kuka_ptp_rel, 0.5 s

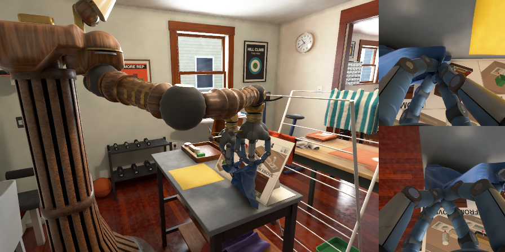R joints 80 81 -91 106 81 -91 -14, 592 -531 199, 0 1 -100, 76 65 0, 0, tips 0 -8 177, 15 0 172, 0 11 177, -18 1 174. L joints -27 78 -85 48 78 -86 25, 604 -381 137, -1 1 -100, -64 77 1, 12, tips 0 5 181, 17 -3 180, 1 -27 176, -5 -8 181. Torso joints 416. Base. Camera -6 -1088 539, 47 86 -22, 87 -49 -3

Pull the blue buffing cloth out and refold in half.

R: PTP_REL {A1 5.06, A2 -2.78, A3 -4.91, A4 5.02, A5 -4.20, A6 2.69, A7 0.79}
L: PTP_REL {A1 1.57, A2 -3.32, A3 -2.83, A4 7.06, A5 -1.73, A6 2.55, A7 6.13}
L: GRIP(0.0)
